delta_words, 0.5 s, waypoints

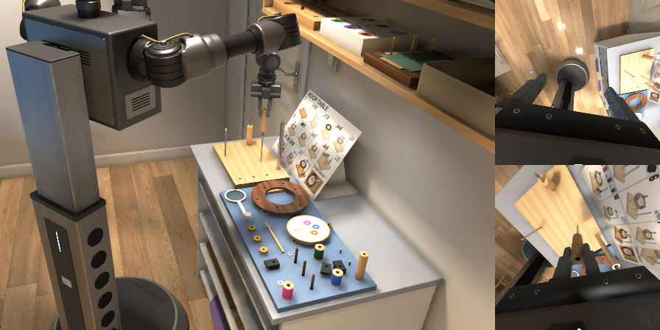R 96 692 1597, 0 100 0, 100 0 -2, 22. L -412 431 1725, 0 100 0, 99 0 -13, 110. Base. Camera 930, 2 50 87, 100 -5 0

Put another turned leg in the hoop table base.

R right 1 down 83 near 1 close 21 L right 0 B500500500
